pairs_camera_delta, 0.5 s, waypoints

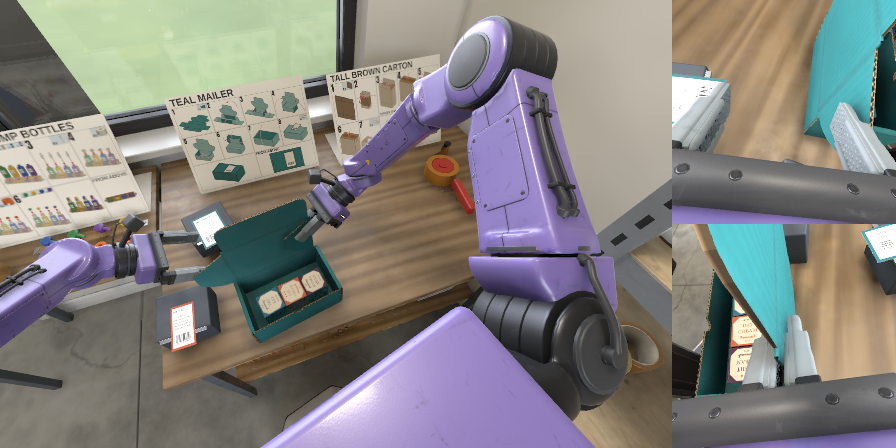R -86 23 686, -70 68 22, -52 -69 50, 9. L -313 68 655, 70 -2 71, 52 69 -50, 94. Base. Head -32 54. Camera 741, 0 -58 -81

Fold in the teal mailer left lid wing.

R: position x=-1 y=+0 z=+0 rotation rx=+0.2 ry=+0.2 rz=+0.1 grip=-9 | L: position x=+42 y=+34 z=-24 rotation rx=+0.0 ry=+0.1 rz=+0.1 grip=+1 | base forward=+0 left=+0 turn_left=+0.0
